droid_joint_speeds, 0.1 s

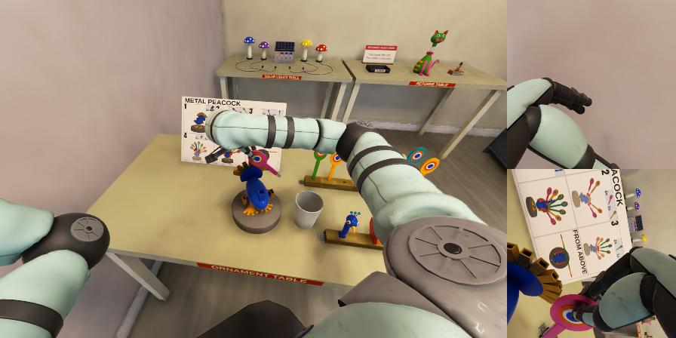R joints 65 52 -56 110 103 -155 132, 483 -258 283, -10 -43 -89, 94 -34 6, 2, tips 12 30 105, 17 43 106, 3 45 105. L joints 79 -10 48 131 -31 -98 89, 408 447 571, 94 29 -20, 32 -93 17, 81, tips 13 10 103, 18 -89 104, 3 -89 105. Torso joints 449. Base. Head -28 43. Camera 67 -41 655, 65 -35 -68, -47 -88 0

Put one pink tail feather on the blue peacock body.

[1.11, -0.58, -1.10, -0.71, 0.30, 0.45, -0.11, 1.00, 0.000, 0.000, 0.000, 0.000, 0.000, 0.000, 0.000, 0.000, 0.000, 0.12, 0.06, -0.02, -0.08, -0.05, -0.06, 0.00, 0.00, 0.000, 0.000, 0.000, 0.000, 0.000, 0.000, 0.000, 0.000, 0.000, -0.042, 0.000, 0.000, 0.00, 0.00, 0.00]
